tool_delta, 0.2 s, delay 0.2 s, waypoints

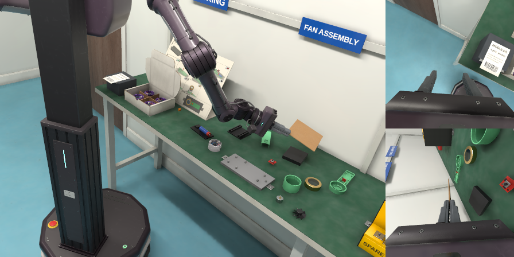R 432 687 1114, 93 31 -18, -30 95 6, 2. L -508 660 1622, 15 92 35, 92 0 -40, 61. Base. Camera 829, 5 53 84, 100 -9 0

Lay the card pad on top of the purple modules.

R500490498501500500498 L500499500500500500500 B500500500
